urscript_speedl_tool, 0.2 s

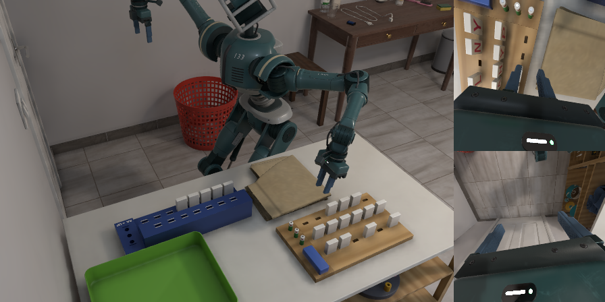R -360 724 1767, 0 100 0, 57 0 -82, 110. L 336 988 1084, -18 98 -9, -44 0 90, 32. Base. Camera 1141, 0 61 79, 100 0 0

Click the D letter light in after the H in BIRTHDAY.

speedl(in_tool([0.000, 0.000, 0.000, 0.00, 0.00, 0.00]), a=5) # right
rq_move(0) # right
speedl(in_tool([-0.164, -0.077, 0.093, -0.02, 0.09, 0.00]), a=5) # left
rq_move(181) # left
set_base([0.000, 0.000, 0.00])
